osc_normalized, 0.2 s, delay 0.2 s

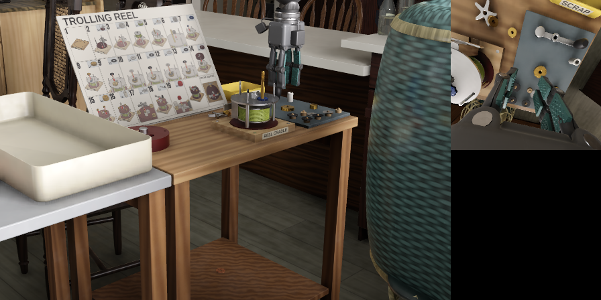R 607 -240 99, 1 1 -100, -9 -100 -1, 43. Camera -363 1101 473, 62 -71 -33, -75 -66 1

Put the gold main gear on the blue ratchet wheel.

[0.019, -0.049, -0.080, 0.000, 0.000, 0.000, 0.24]
